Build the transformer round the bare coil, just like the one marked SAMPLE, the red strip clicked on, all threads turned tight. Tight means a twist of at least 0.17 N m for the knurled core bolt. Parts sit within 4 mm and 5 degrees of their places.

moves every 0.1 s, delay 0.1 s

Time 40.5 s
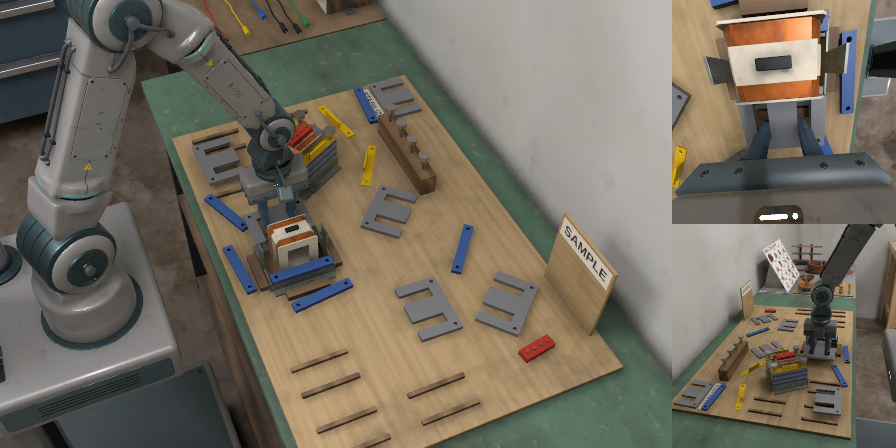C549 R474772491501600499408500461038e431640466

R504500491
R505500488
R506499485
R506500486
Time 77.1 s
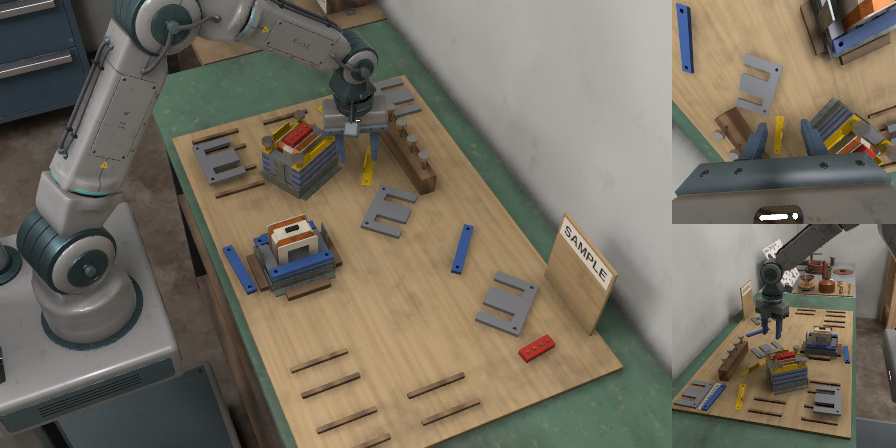C549 R512754521509600503403509478047e443651477

R522501570497447490500
R521501571496447489500
R522501569495448489500e518534529
R521501566494451488500
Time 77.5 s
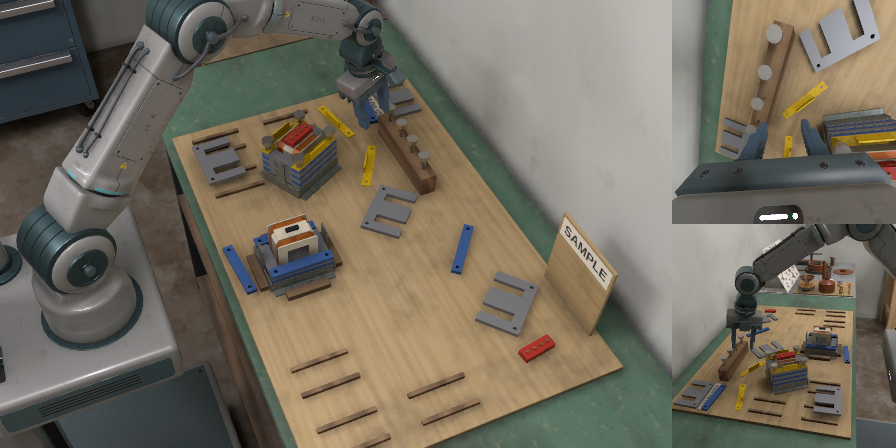C549 R521754549519598507445517418047e451663488

R519502561493455488500
R516506550494463490500
R513511539495471492500
R513521537495472492500
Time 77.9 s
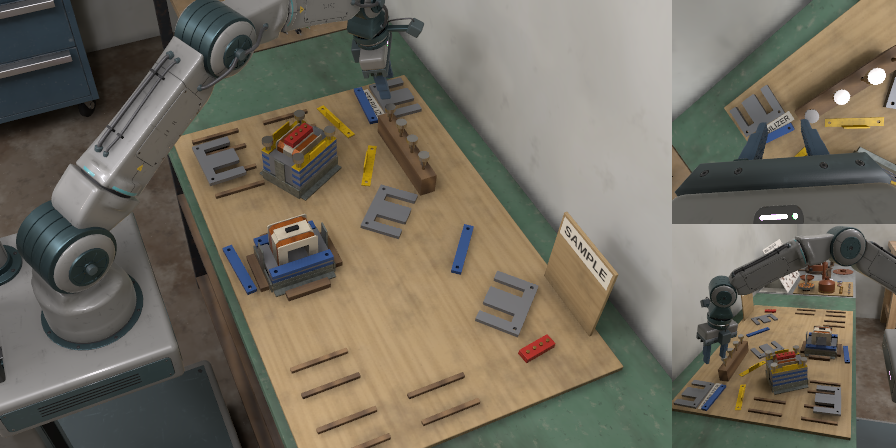C549 R527756570526596510498511401047e456678498

R513529540494471492500
R511529534494476493500
R508520523496484495500
R504508511499492497500
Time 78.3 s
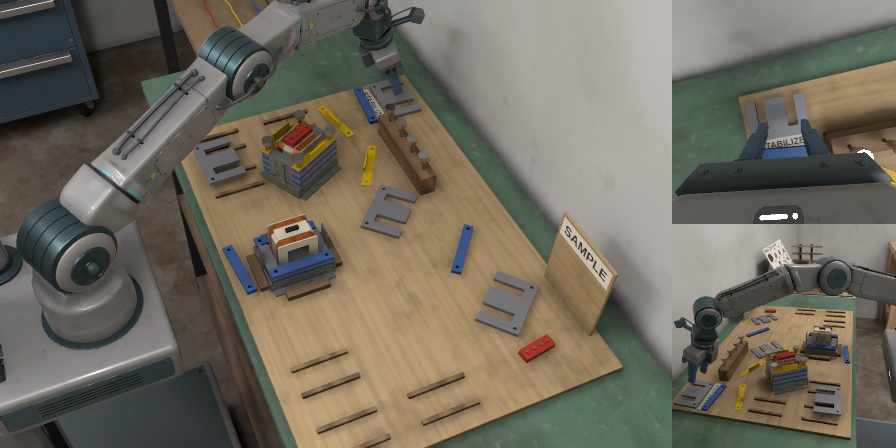C549 R531766583531594512531502405047e459697507

R501503504500497499500
hold
R500500500
hold
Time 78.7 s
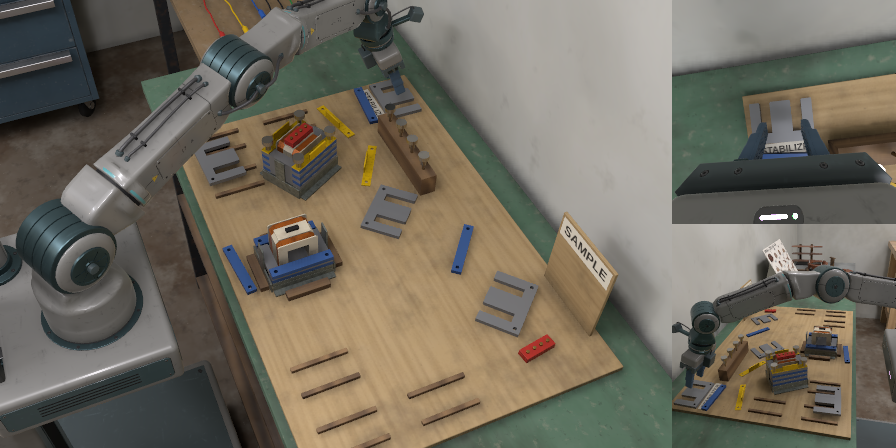C549 R531767584531594513533502406047e460699507

hold
R500508503500499500500
R501516506500498500500
R500523505500498500500
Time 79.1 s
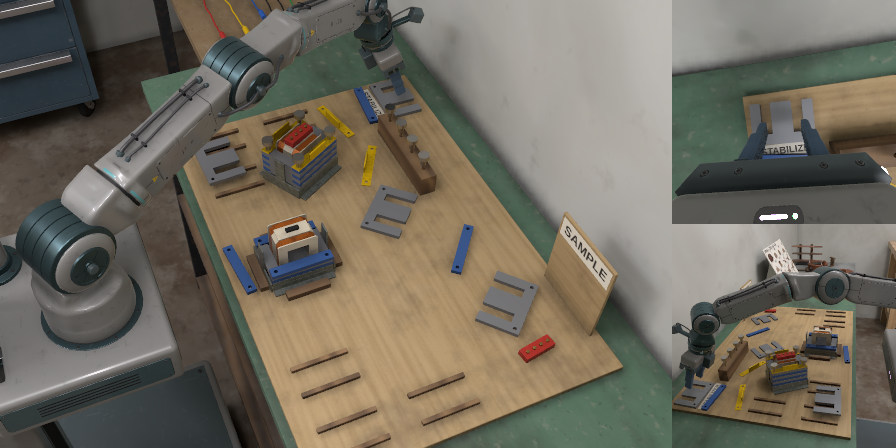C549 R531770585531594513535502406047e460702508

R500521502
R500516500
R500513500
R500508500
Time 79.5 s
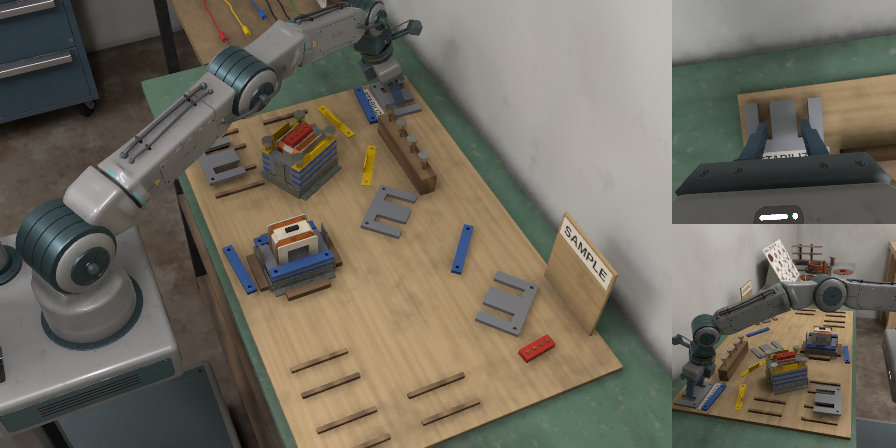C549 R531777586531594513535502407047e460706509

R500504500
hold
hold
hold
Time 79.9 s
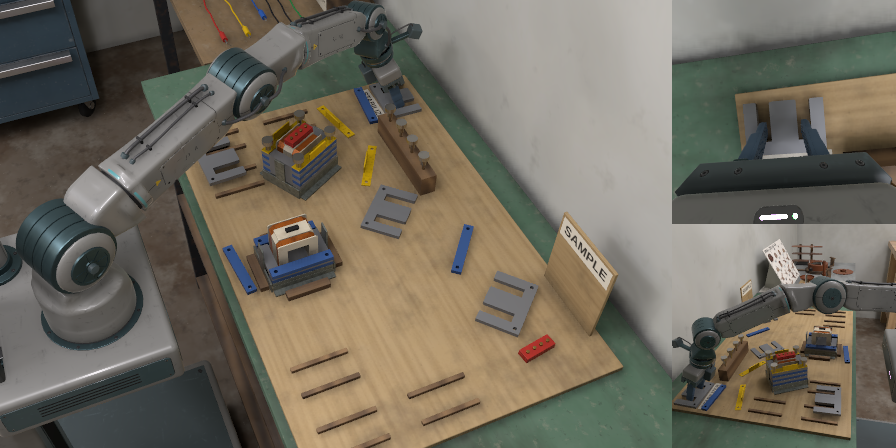C549 R531778586531594514535502407047e460707509

R500500499500500500460
R500500499500500500460
R500500500500500500463
hold
hold
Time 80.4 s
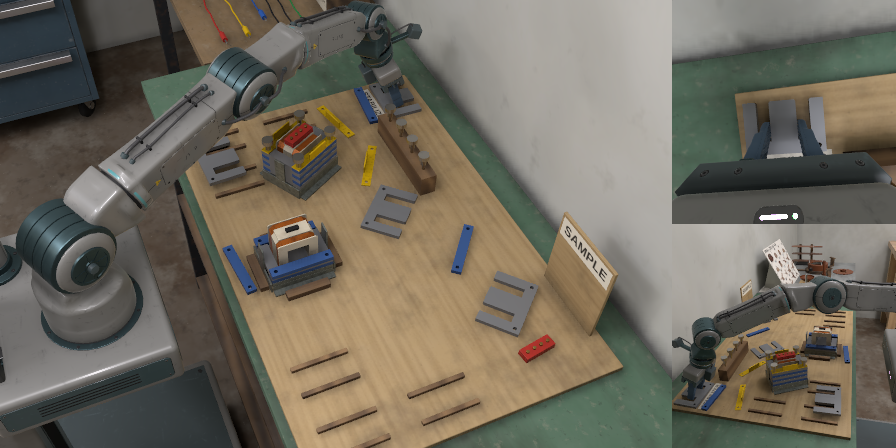C549 R531778586531594514535502407037e460707509

hold
R500493500
R499486499
R497471494500502500500
R493461488501505501500
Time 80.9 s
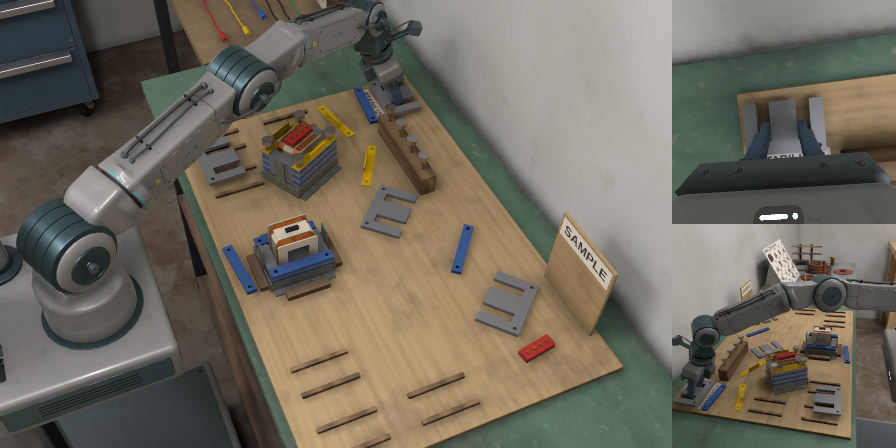C549 R531774585531594513535502406037e460703508

R489452482501508502500
R484453476500511503500
R479459468499515503500
R475469461499518504500
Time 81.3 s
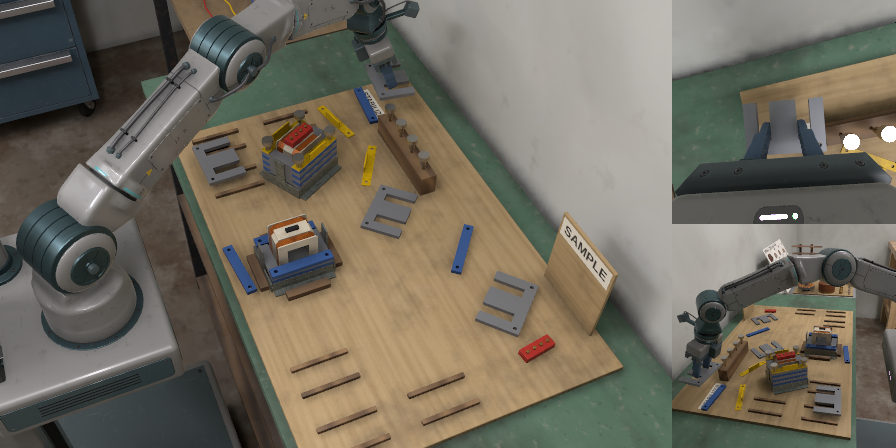C549 R525756576530595509520503402037e455682502

R472480456500520504500
R470487453500522504500
R469491451499523503500e473460481
R469491452499523503500e472465483
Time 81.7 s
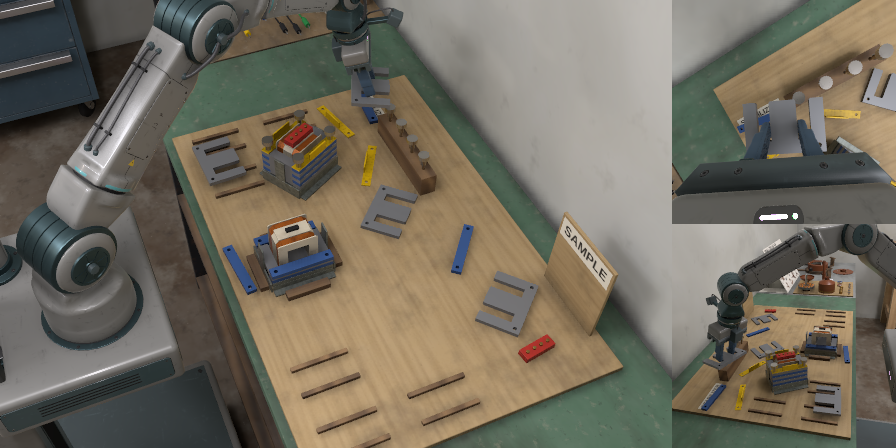C549 R514750558527596501490504401037e446663493

R469492452498523502500
R470492452498523502500
R470493451498523501500
R469495451498523501500
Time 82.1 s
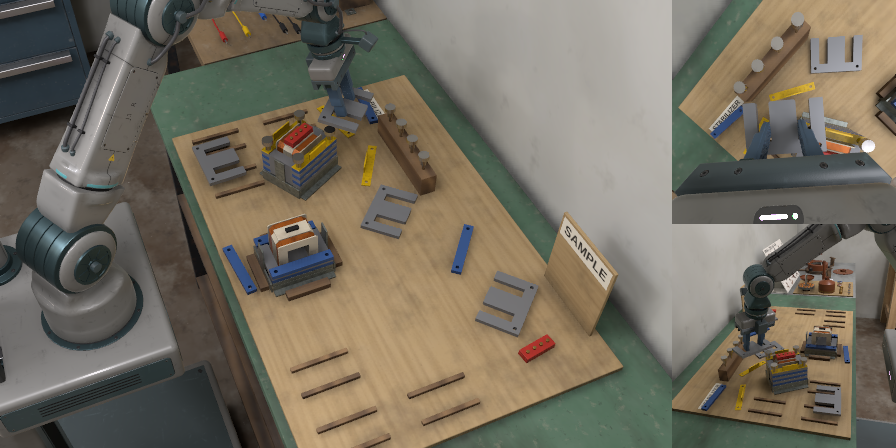C549 R502748539524597492460502408037e435651485

R469496451498523500500
R469497452498523500500
R470498452497523499500
R470499451497523499500
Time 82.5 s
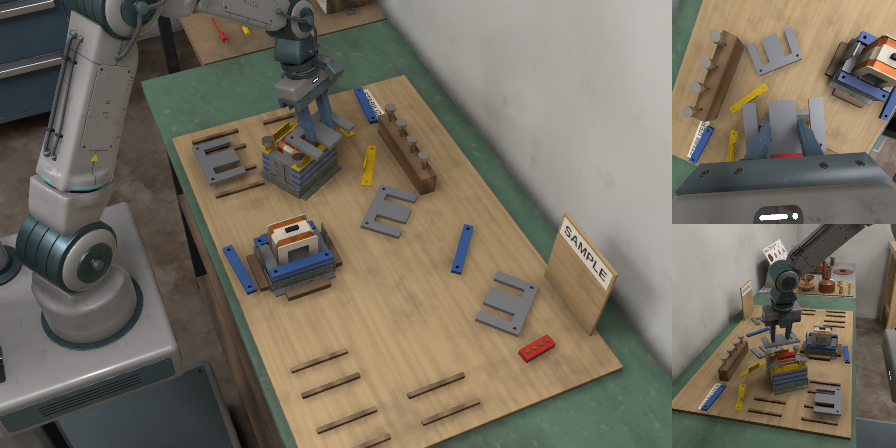C549 R490747519520596483433501426037e426642476

R469500451497523498500
R470502452497522498500
R472507456497520498500
R476513463497518498500
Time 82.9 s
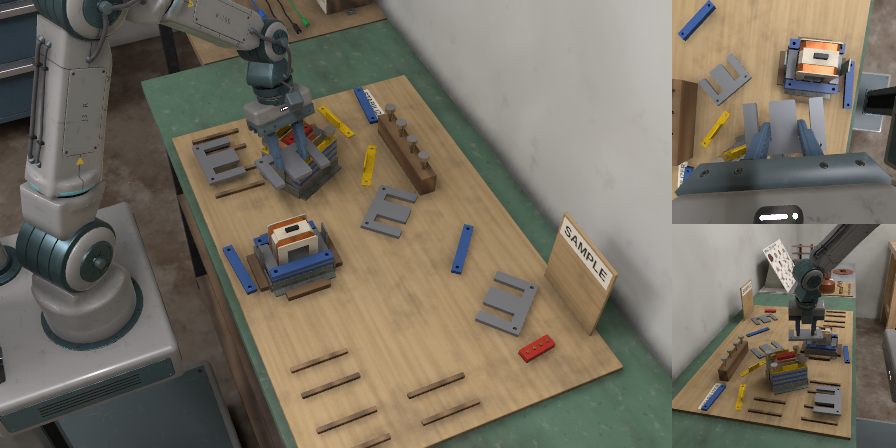C549 R478748500517595474414501449037e418637468

R483522474497513498500
R490529484498508499500
R496527493
R498518497
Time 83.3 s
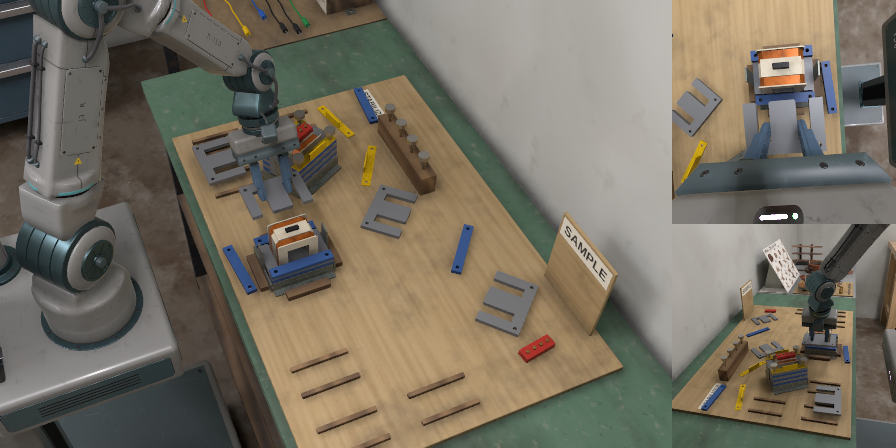C549 R473759493515594469408502461037e419638471

R499508499
hold
R500499500
hold
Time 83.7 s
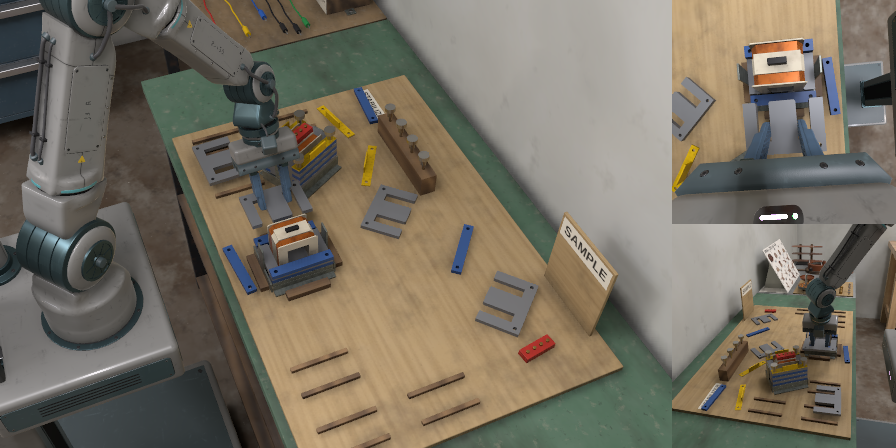C549 R473761492515594470408502461037e420639472

hold
R502506498499501499500e500503508
R503512495499501498500e502505513
R503515495
R502511495
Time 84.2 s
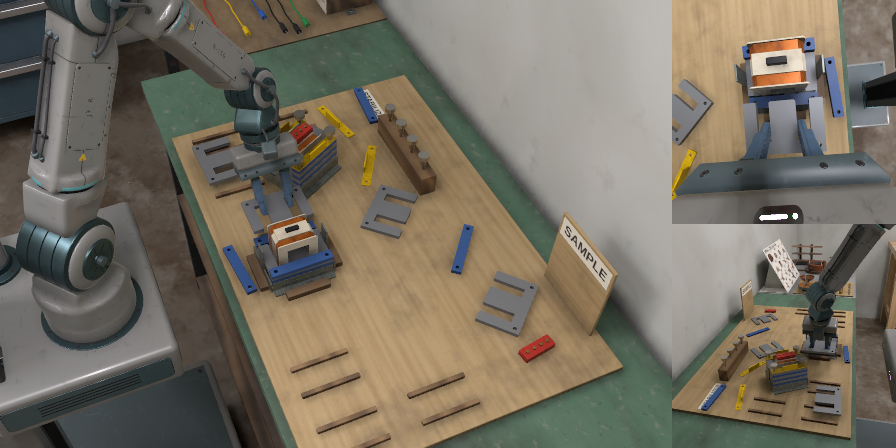C549 R474765491516594468408503461037e421641476

R502507495
R502504495
R503501493
R503500491
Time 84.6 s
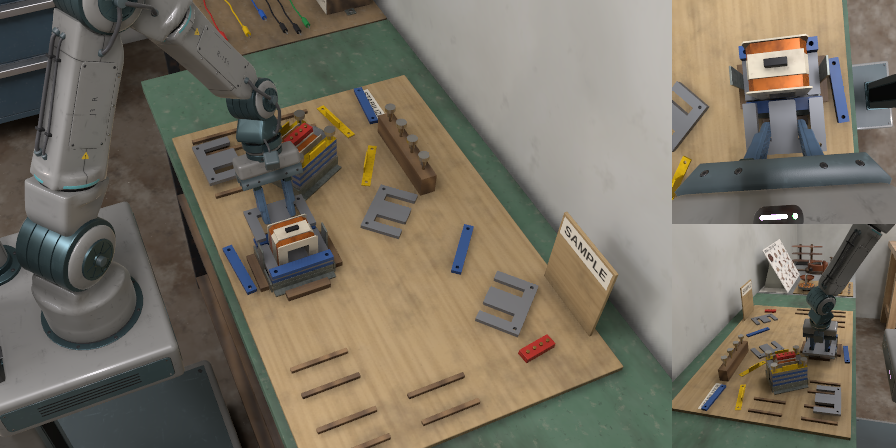C549 R475768489516594469408503461037e423642477

R504499489
R505500487
R505500488
R503500491
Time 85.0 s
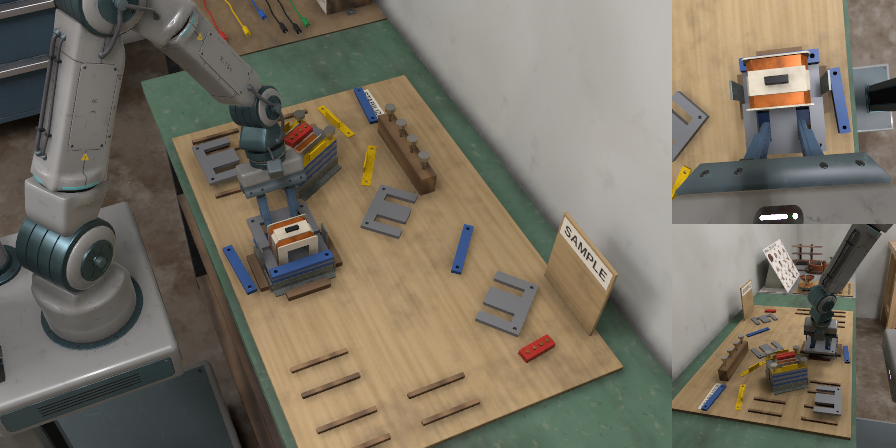C549 R477768484516594469408503461037e424641475

R502500495
R502500497
R501500498501500500500
hold
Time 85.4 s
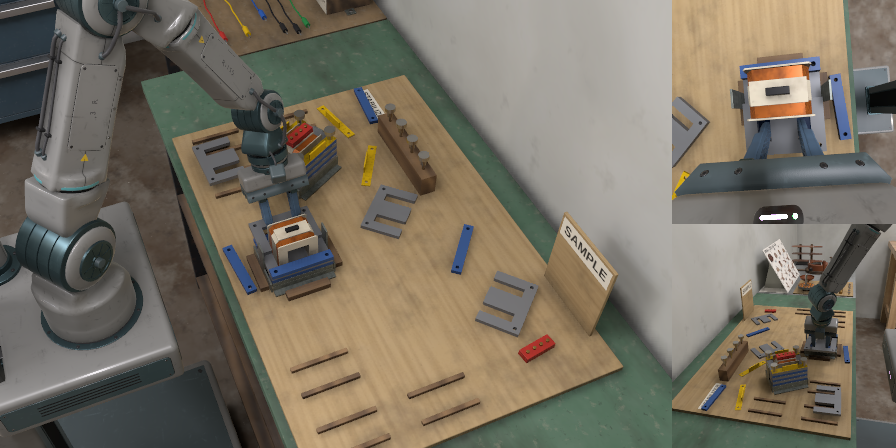C549 R478768483516594469408503461037e424641475

R500500499500500500500
hold
hold
R500501500500500500510
R500501500500500500508
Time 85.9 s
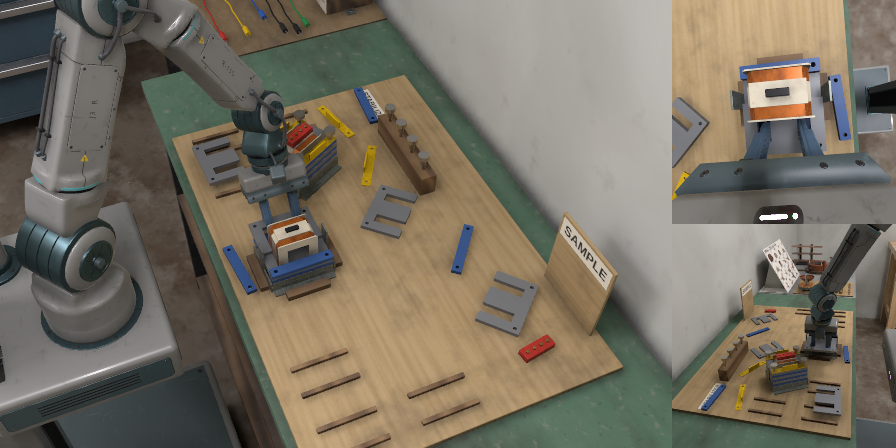C549 R477768482516594469408503461040e424641475

hold
hold
R500496500
R500489501
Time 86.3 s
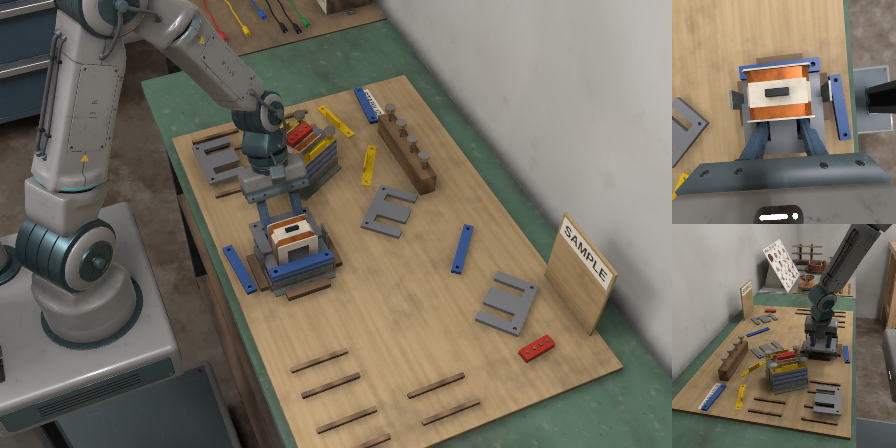C549 R477768482516594469408503461045e424641474

R497485510504500502500
R490488524511500505500
R487496531516500508500
R488503528518499509500
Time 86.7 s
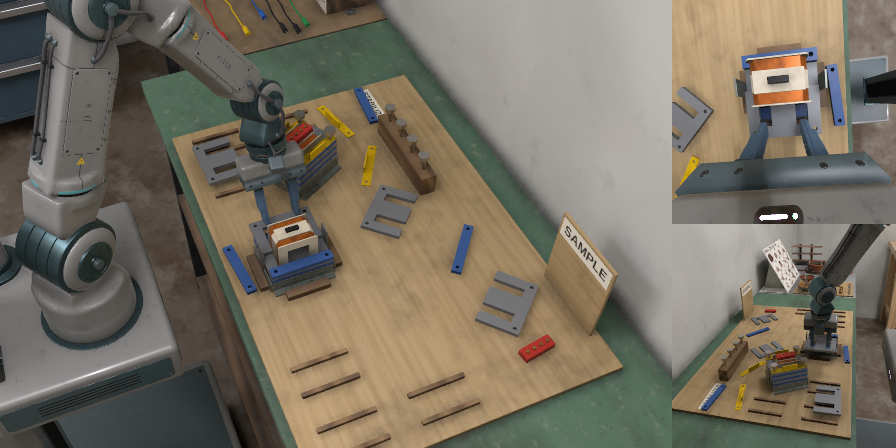C549 R474764490510598481408502462045e423638468

R493509519516500508500
R497514509513500506500
R499515502509500504500
R501512498
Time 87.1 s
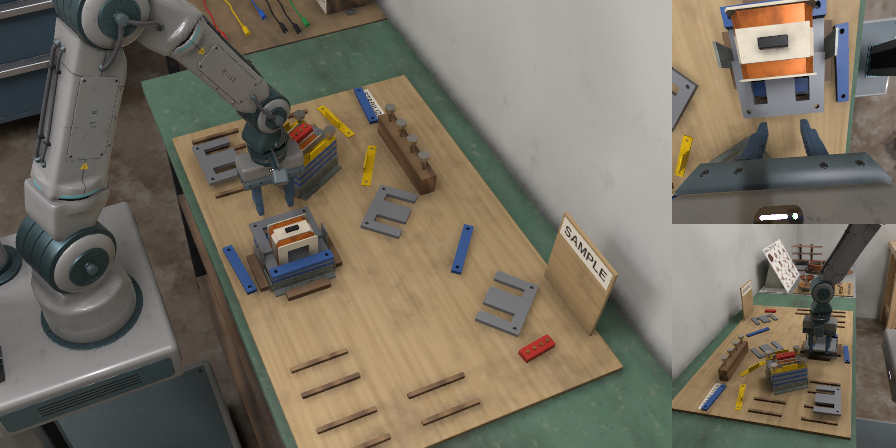C549 R472768495501600499408501461045e428639465

R502508493501500501500
R504504488
R507501484
R508499482
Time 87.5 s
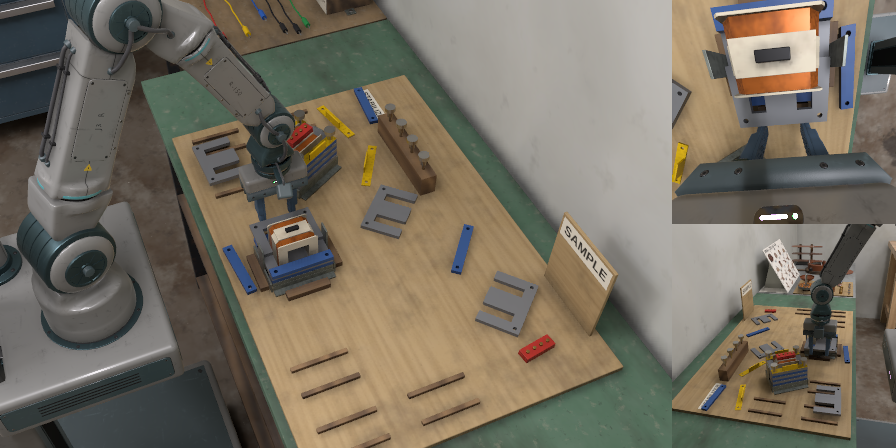C549 R474771491500600500408500461046e431639464

R507500484
R505500488
R503500492
hold
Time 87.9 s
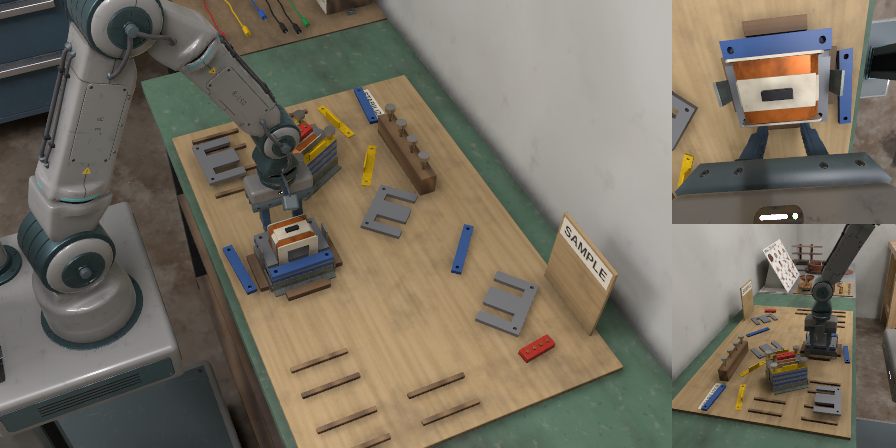C549 R476771486500600500408500461046e432639462

R501500498
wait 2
R497501503
R492501506500500500460
R481502503500500500460
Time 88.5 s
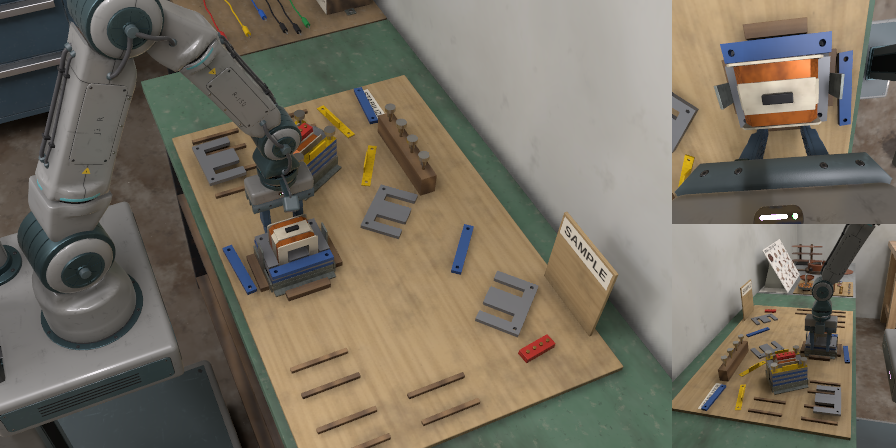C549 R475771487500600500408500462043e431639462

R471502496500500500472
R464502488
R465502485
R474502482
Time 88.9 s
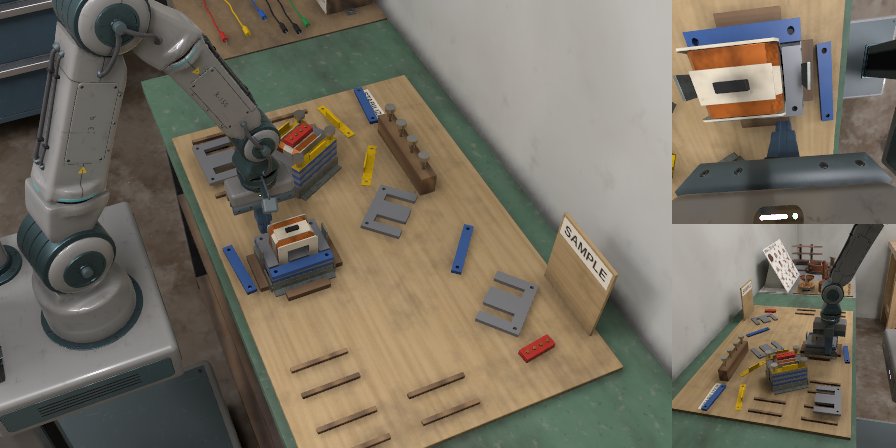C549 R464772484500600500408500462000e425636459

R487501481
R499501481
R505501483
R507500488
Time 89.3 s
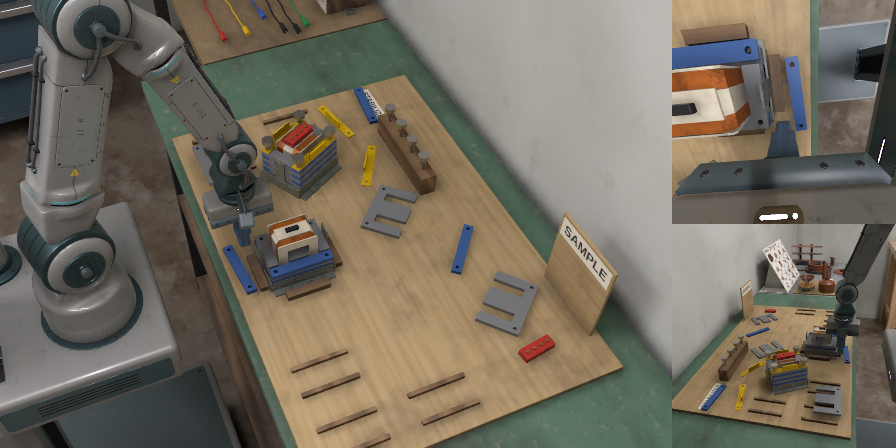C549 R459772477500600501408500462000e424635456

R507500494
R506500499
R504500501
R503500501
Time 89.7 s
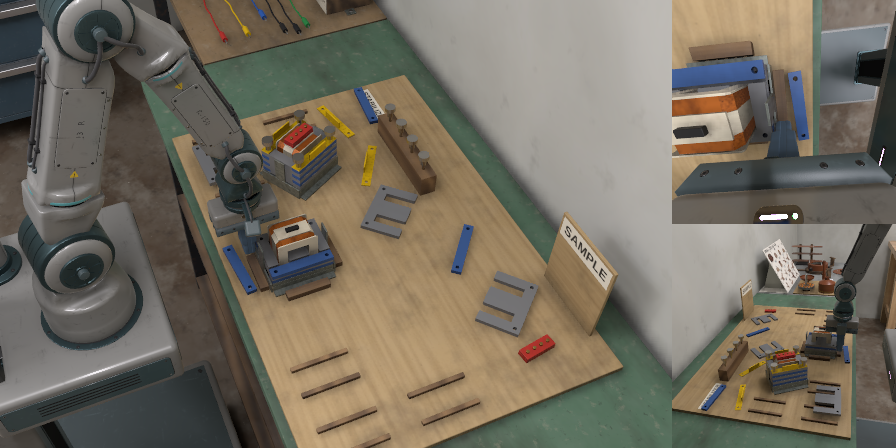C549 R462772475500600501408500462000e425635455

hold
hold
hold
R497492501
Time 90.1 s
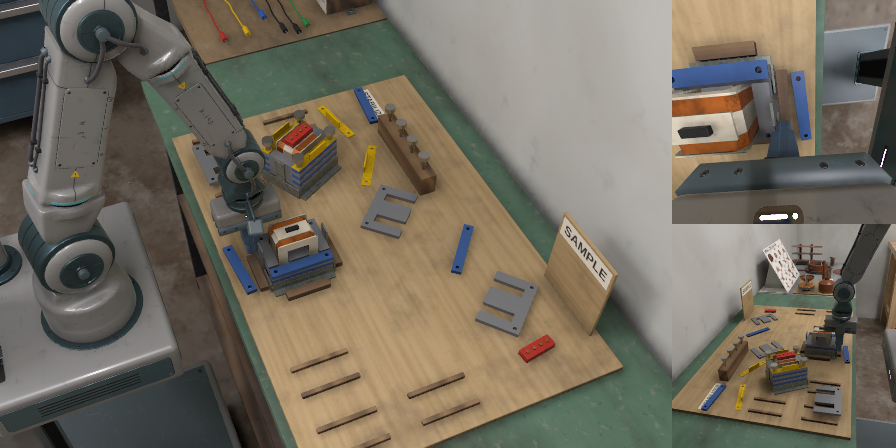C549 R462772475500600500408500462000e425636455

R495483502
R495469502
R497462502499499500500
R494470502495498498500
